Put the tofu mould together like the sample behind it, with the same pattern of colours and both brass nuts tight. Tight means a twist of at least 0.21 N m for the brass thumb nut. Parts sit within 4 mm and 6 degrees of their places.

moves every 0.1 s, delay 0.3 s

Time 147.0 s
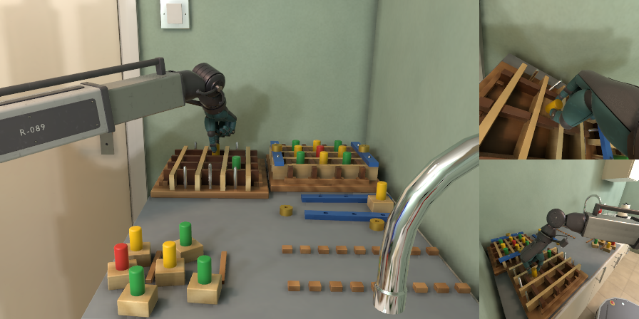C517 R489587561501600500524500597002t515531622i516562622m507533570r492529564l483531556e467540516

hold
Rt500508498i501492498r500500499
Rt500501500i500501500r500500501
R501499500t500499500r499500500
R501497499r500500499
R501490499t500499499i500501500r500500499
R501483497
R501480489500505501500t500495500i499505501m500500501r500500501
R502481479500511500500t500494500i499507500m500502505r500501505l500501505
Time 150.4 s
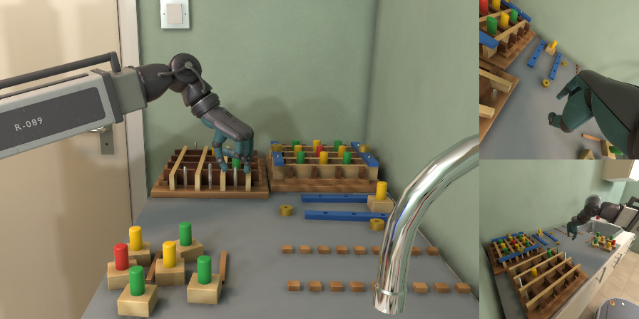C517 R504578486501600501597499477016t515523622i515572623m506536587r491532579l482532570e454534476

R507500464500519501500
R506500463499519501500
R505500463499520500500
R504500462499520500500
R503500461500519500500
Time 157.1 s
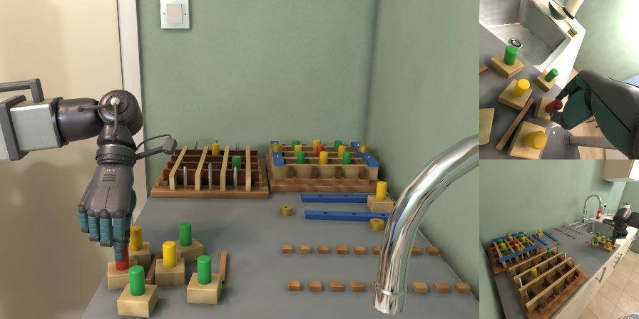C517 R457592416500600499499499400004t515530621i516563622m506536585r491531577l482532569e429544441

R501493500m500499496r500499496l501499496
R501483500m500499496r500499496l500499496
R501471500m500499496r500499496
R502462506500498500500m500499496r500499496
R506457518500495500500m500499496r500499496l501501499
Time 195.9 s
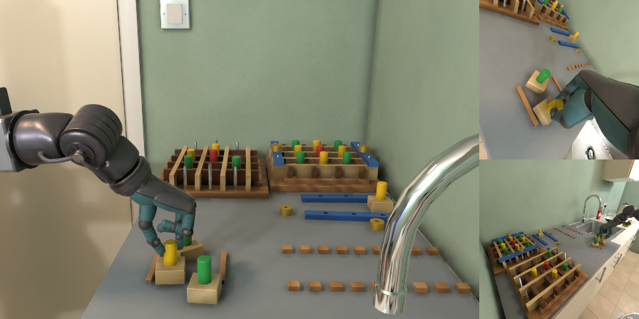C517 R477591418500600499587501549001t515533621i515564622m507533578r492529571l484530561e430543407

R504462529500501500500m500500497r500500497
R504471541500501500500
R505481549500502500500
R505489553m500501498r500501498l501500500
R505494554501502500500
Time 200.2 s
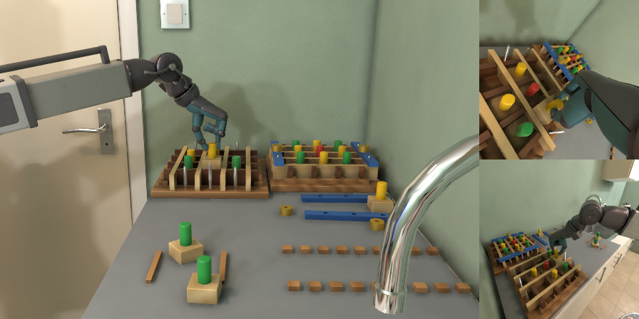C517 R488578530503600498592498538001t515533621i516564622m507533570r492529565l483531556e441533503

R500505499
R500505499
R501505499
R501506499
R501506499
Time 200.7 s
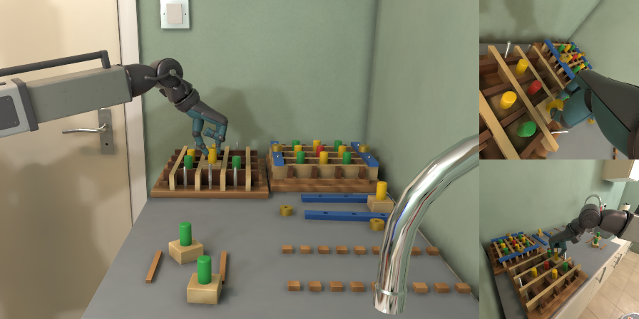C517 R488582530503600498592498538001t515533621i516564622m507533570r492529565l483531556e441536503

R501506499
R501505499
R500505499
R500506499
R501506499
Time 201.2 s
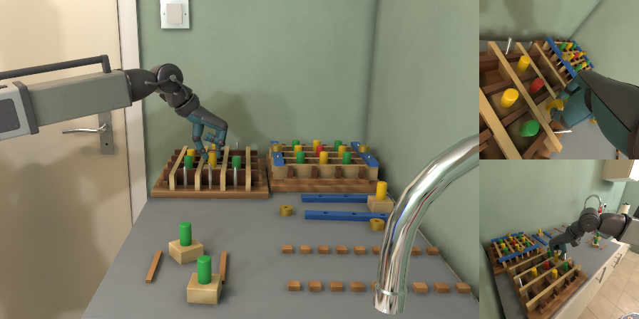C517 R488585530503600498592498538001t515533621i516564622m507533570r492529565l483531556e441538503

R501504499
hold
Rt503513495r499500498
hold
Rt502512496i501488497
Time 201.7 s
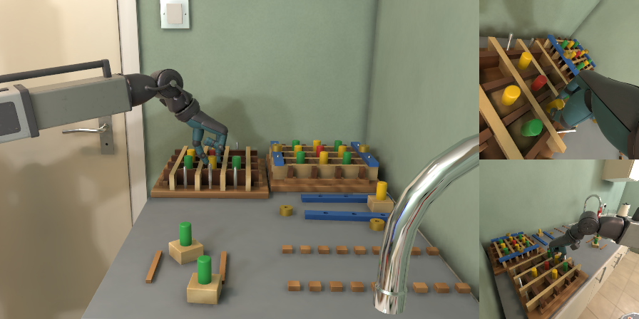C517 R488587530503600499592497538001t515533621i516564622m507533570r492529565l483531556e440541503

Rt501505498i501495499r500500499
R501500499t499500500i501500500r501500500
R501499499t500499500i500501500
R501498499t500499500
R501493499t500499500i499500500r499500500
R501486499t500498500i500501500
R500480489500501500500t500494500i500505500m500500503r499500502l500500502
R499479475500503500500t500493500i500506500r499501506l499500506
R498484460500505500500i500504500m500502510l499501509
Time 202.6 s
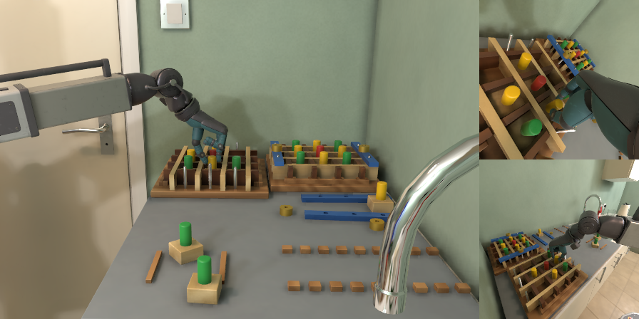C517 R488586530503600498592498538004t515531622i515566623m507533570r493528565l484531557e440540503

R498493451500506501500m500501506r500500505l499501506
R498499446500507501500m499503510r500500505
R498500446500507501500m499502507r500501503l500501502
R497500446500507500500m500502507r500502505l500501505
R497500446500507500500m500501503l500501505
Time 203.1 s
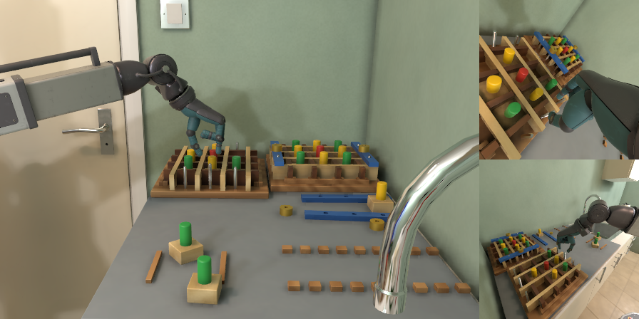C517 R487578515503600499595498532014t515524621i515572623m507534578r492529572l482531564e438533492

R498500446500507501500m500501502l500500504
R498500446500506501500
R498500446499506501500
R498500446499507501500
R498500447500507500500
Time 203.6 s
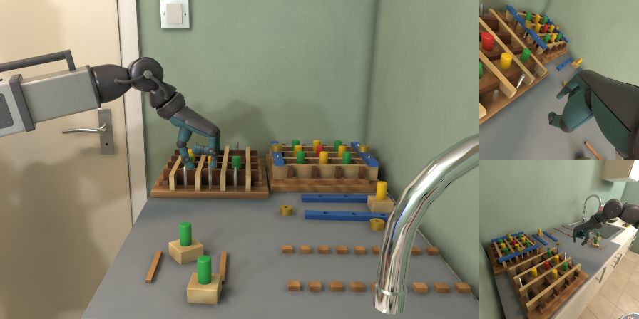C517 R485578487502600499598498520016t515523621i516572623m506536586r492531578l482532570e434533470

R497500447500507500500
R497501446499507501500
R498501446499507501500
R499505453500506500500
R499510462500505500500
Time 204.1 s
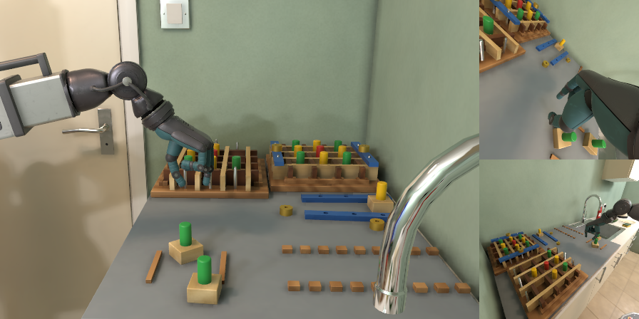C517 R483578459501600500600499509016t515523621i516572623m506536586r492531578l482532570e430534449

R499514475
R500514488
R501509497499501500500
R501504500
hold
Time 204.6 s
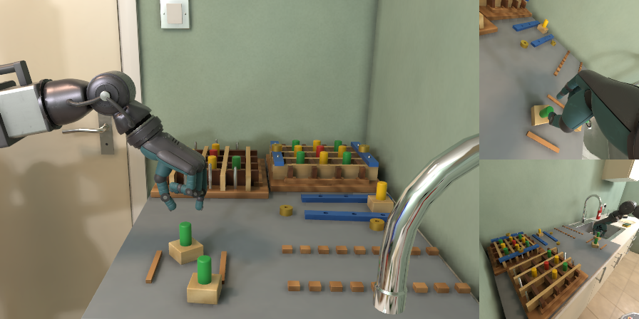C517 R481581438501600500600499499016t515523621i516572623m506536586r492531578l482532570e428536433

hold
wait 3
R501500501
hold
hold
hold
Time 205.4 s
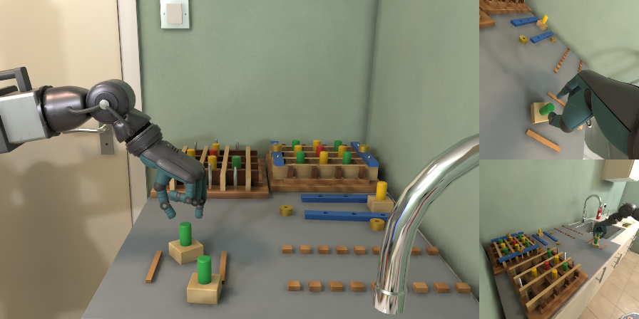C517 R481584437501600499600499498016t515523621i516572623m506536586r492531578l482532570e428538433

R501506500
R501512500
R501516500
R501516500
R500512500
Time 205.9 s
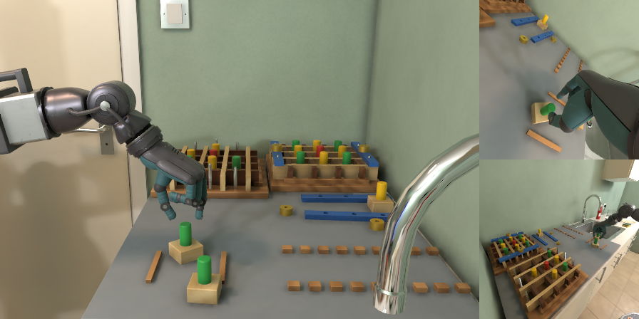C517 R481585437501600499600499498016t515523621i516572623m506536586r492531578l482532570e428539434

R500507500
R501503499
hold
hold
hold
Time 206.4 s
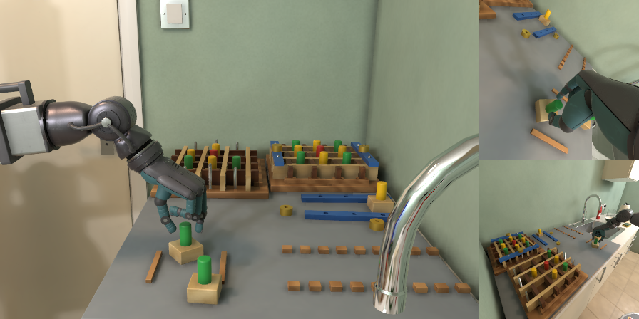C517 R481591437501600499600499498016t515523621i516572623m506536586r492531578l482532570e428544434

Rt500502500
Rt500506500i499496500
Rt500509501i500493500
Rt500510500i501491499
Rt500509500i501490499
Rt500502499i500498500r500500499
Rt501507497i501492499m500499497r500499497l501500498
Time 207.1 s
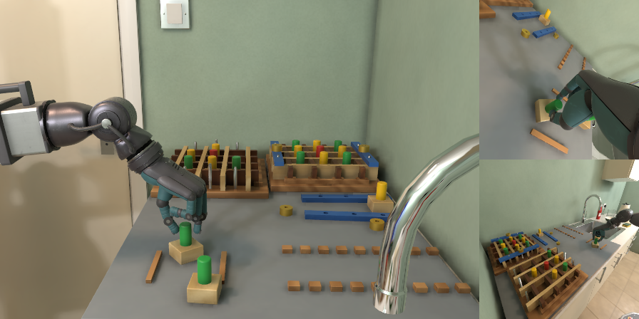C517 R481592437501600499600499498007t515530622i515567623m506536586r492531578l482532570e428544433

Rt502513494i502486497m500498496r500499496l502499496
Rm500498496r500499496
Rt502516494i502485496m500498496r500499496l502499496
R500498500m500498496r500499496l501499496
R500494500t501515495m500499496r500499496l501499496
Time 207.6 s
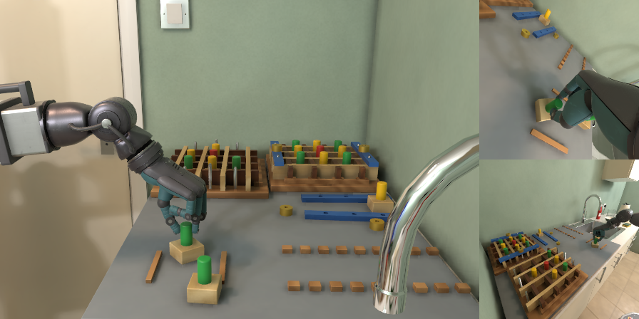C517 R481592437501600499600499498003t515532622i516564622m506535584r492530576l482532568e428544433

R501484502m500499496r500499496l501499496
R502472506500498500500m501499496r500499496l501500497
R501464516500496501500t502516495m501499496r500499496
R500462529500494501500m500499496r500499496l500501498
R499466541501491500500m500499496r500500496
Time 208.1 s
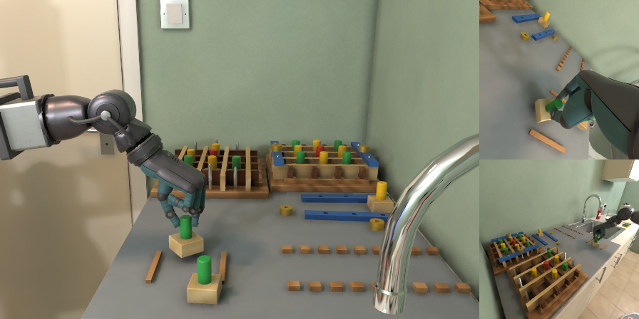C517 R481587438501600499600499499001t515532621i516564622m506533577r492529570l484530561e428542434

R496474549501489500500
R495481553500488500500m500500497l500501499
R495487556500488500500
R496491557501487500500i502484496m500501498r499501497
R496494557501487500500
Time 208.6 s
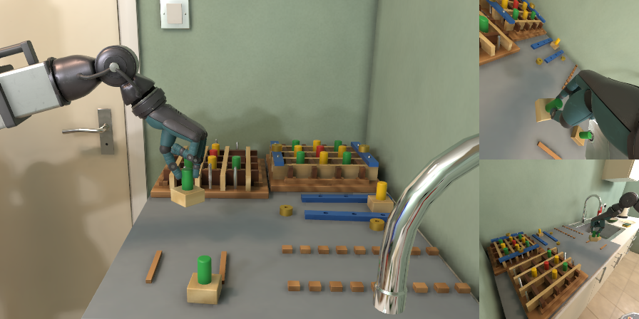C517 R480570456500600499599500513000t515533622i515564622m507532572r492528566l483531558e429528444

R497497556501487500500
R497499556501488500500
R497500557501488500500
R496500557501487500500
R496500557501487500500
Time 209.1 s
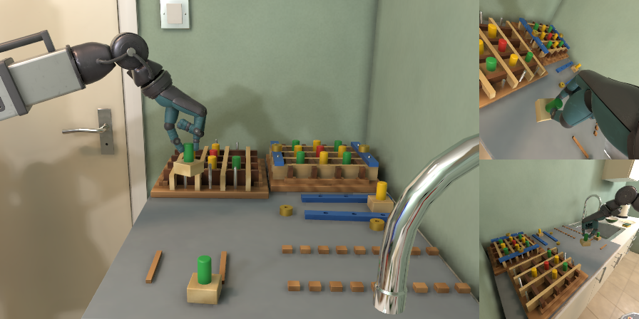C517 R478566486501600499594500535000t515533622i515564622m507533570r492529564l483531556e429523464

R497500556501487500500
R497500556501488500500
R497500556500488500500
R496500556501487500500
R496500556501487501500
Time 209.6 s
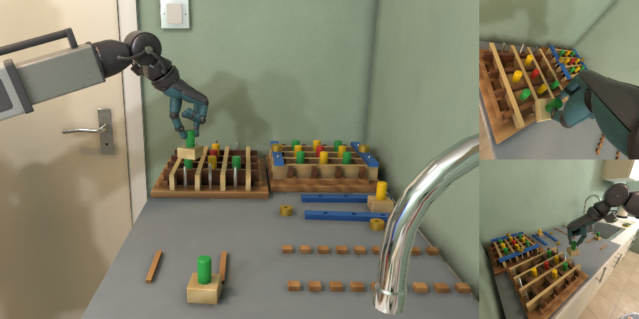C517 R476566516501600499583499555000t515533622i515564622m507533570r492529564l483531556e432523485

R497502556501487501500
R497504557501488500500
R497509550501489499500
R498515539501491500500
R499518524501494500500
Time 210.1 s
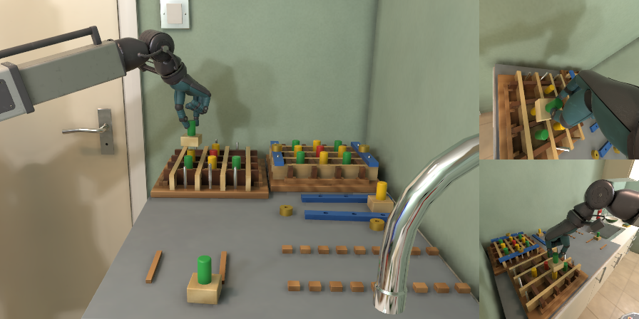C517 R474567546501600499569500573000t515533622i515564622m507533570r492529564l483531556e436522507

R501517511
R501511502
R501506499
hold
R500499499
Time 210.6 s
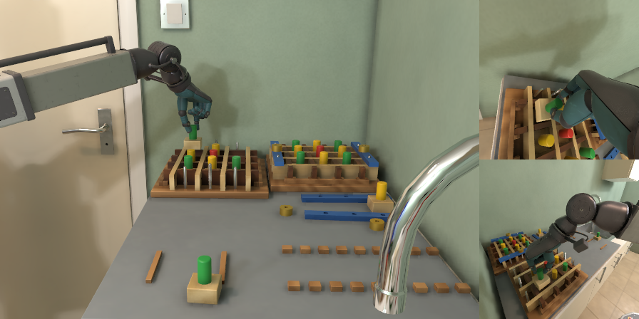C517 R473574562502600499560500580000t515533622i515564622m507533570r492529564l483531556e439528522

hold
hold
hold
R501499498
hold
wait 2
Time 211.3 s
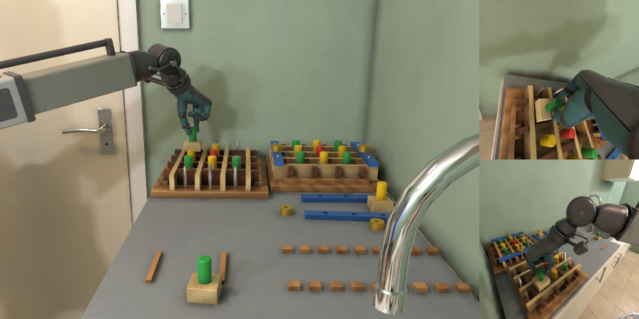C517 R473575561502600500560499580000t515533622i515564622m507533570r492529564l483531556e438530522

R501501499
R502503498
R503504497501501500500
R502505498
R501505499
R500506499
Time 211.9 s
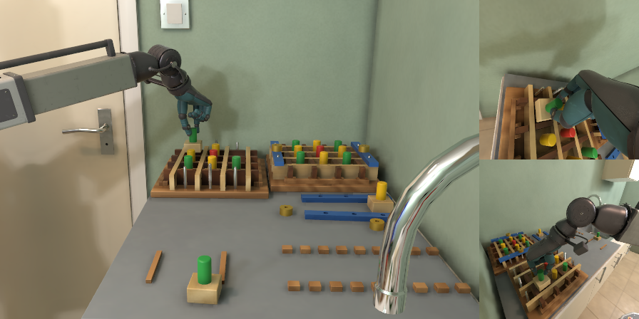C517 R473576561502600500560499580000t515533622i515564622m507533570r492529564l483531556e439530521

R501506499
R501506499
R501506499
R500505499
R500505499
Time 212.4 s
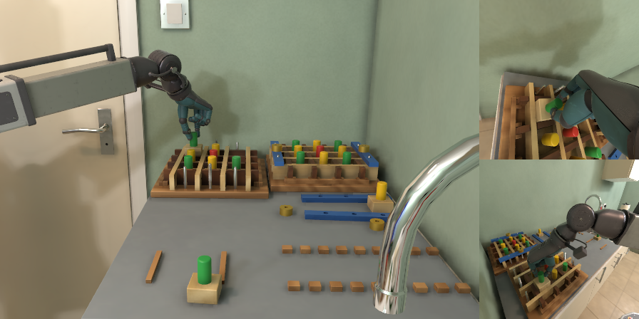C517 R473579561502600501561499579000t515533622i515564622m507533570r492529564l483531556e439533521

R501505499
R501505499
R501505499
R501506499
R501506499
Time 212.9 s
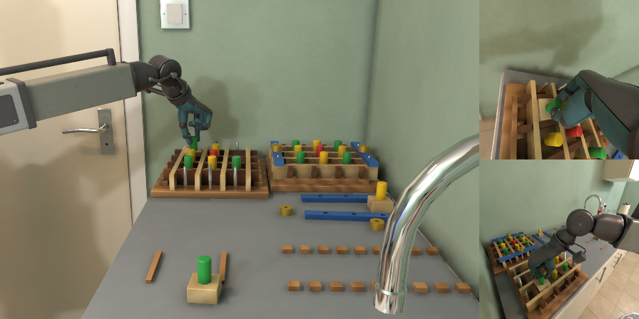C517 R473582561502600501561499579000t515533622i515564622m507533570r492529564l483531556e439535520

R500506499
R500506499
R501505499
R501505499
R501505499
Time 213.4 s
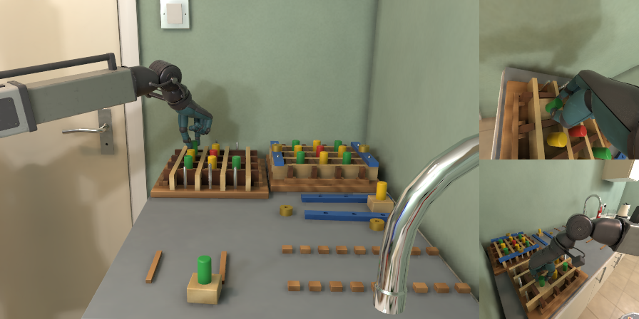C517 R473585561502600500561499579000t515533622i515564622m507533570r492529564l483531556e439538520

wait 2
Rt502510497i502489498r500500499
R501500500t500503499i500497499
R501499500t500499500i500501500r499500500l499500500
R500498499r499500500l499500500
R500491499i500501500r500500499l501500500
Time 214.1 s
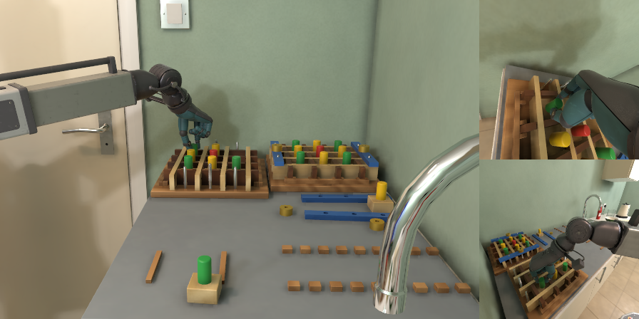C517 R473587560502600501561498579001t515533622i516564623m507533570r492529564l483531556e439540520

R501482498t500499500i500501500r501500500l501500500
R502470493500501500500t500496500i500504500m500500501l501500501
R503464485t500491500i500507500m500500505r500500503l500501504
R505470469500502500500t500493500m500501505l500500506
R507483453500504501500i500502500m499502510r499502509l500500509
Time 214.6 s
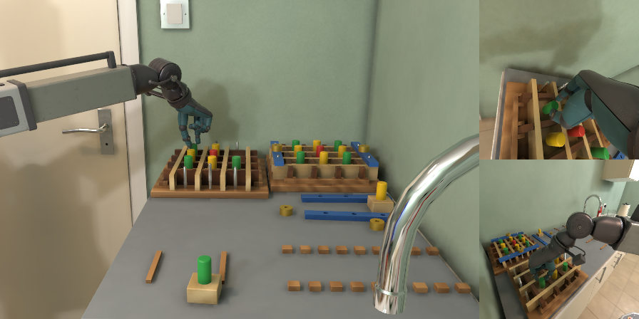C517 R473582560502600501561498579004t515531622i515566623m507533570r492529564l483531556e438537520

R508494445500504501500m499501506l500500506
R508498444500504500500m500501504r500501504l500500506
R508500445500504500500m500501503r500501503l500500504
R508500444499504500500m500501503r500501503l500500504
R508500444499504501500m500501503r500501503l500501502
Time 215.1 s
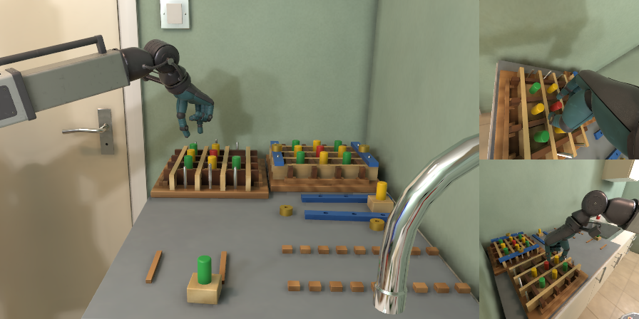C517 R476572540501600501565499576015t515523622i515571623m506534580r491530574l482532565e439527505

R508500444499504501500m500501503l500501502
R508500444499504500500m500501503l500501502
R508500444499504500500m500501503
R508500445500504500500
R509500445500505500500
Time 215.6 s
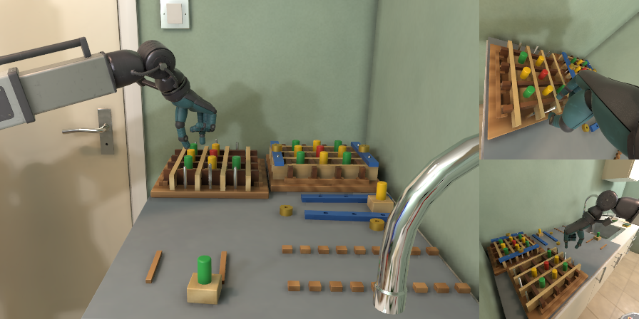C517 R479572511501600500570499571016t515523622i515571623m507535584r492531578l482532569e439527482

R509500445499505500500
R508500445499504500500
R508500445499504501500
R508500444499504501500
R508500445499504500500
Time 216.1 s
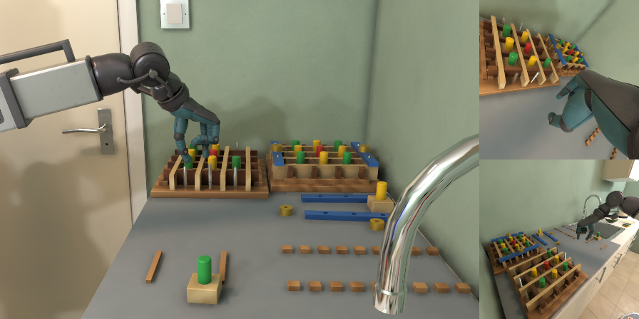C517 R483572483501600500576499565016t515523622i515571623m507536586r492531578l482532570e439528459

R508500445500504500500
R508500445500504500500
R508500445499504500500
R508500445499504500500
R508500445499505501500
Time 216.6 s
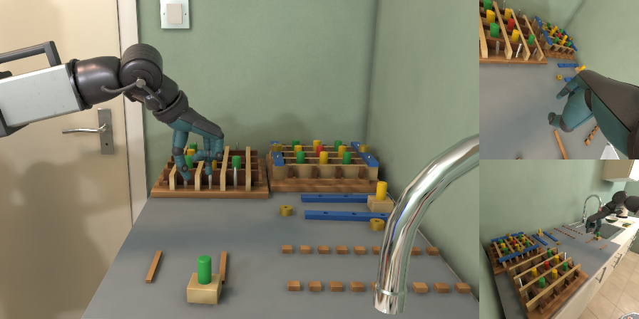C517 R486572454501600500580499560016t515523622i515571623m507536586r492531578l482532570e441528436

R508501445499505501500
R509502446499504500500
R508506447499504500500
R507512449499504500500
R506521463
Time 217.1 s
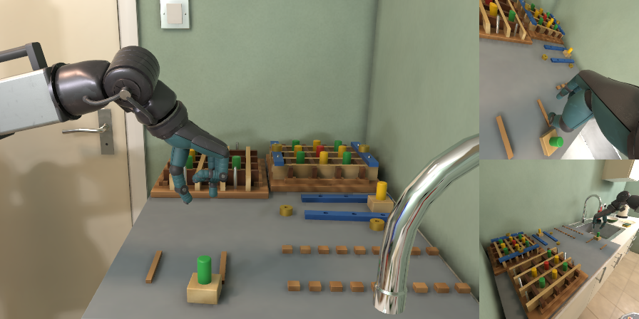C517 R489572428500600500584500554016t515523622i515571623m507536586r492531578l482532570e443527413

R504527479500502500500
R502524492
R501517498
R501509500
hold
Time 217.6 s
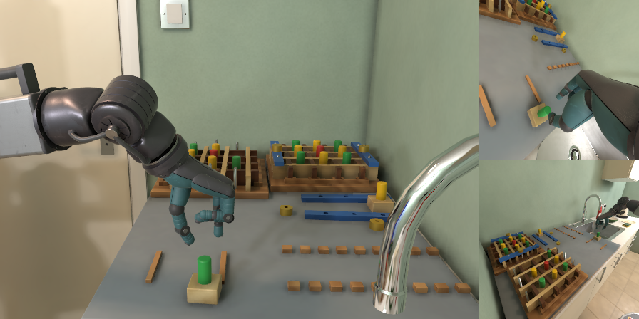C517 R492580406500600500587500549016t515523622i515571623m507536586r492531578l482532570e446534396

hold
R500499501
hold
hold
R501501501
hold
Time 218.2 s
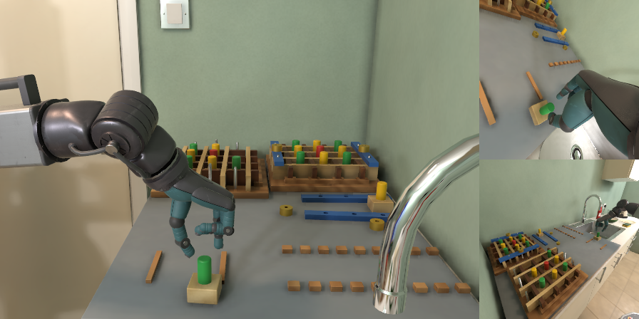C517 R492584406500600500587500549016t515523622i515571623m507536586r492531578l482532570e446538396

hold
R500500501
hold
hold
R501505500
R501511500
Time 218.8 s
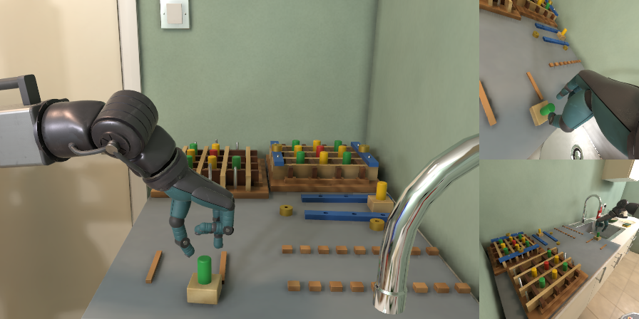C517 R492584406500600499587500549016t515523622i515571623m507536586r492531578l482532570e445538396

R501515500
R501516501
R501512501
R500507500
R500503500
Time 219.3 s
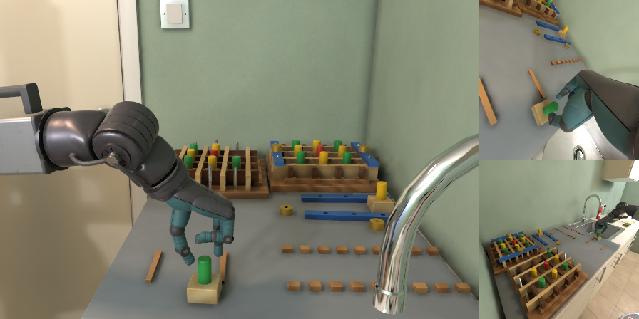C517 R492588406500600499587500549016t515523622i515571623m507536586r492531578l482532570e445541396

hold
hold
Rt500504500i499495500
Rt500507500i500492499
Rt500510500i501490499
Rt500511500i501491499
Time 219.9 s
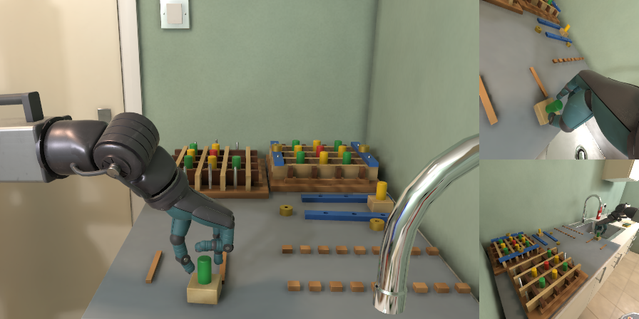C517 R492591406500600499587500549016t515523622i515571623m507536586r492531578l482532570e445544397

Rt500502499i500499500
Rt501506497i501494499m500499497r500499496l501499498
R501501500t502512494i502488497m500498496l502499496
Rm500498496r500499496
Rt502516495i502485496m500498496r500499496l502499496
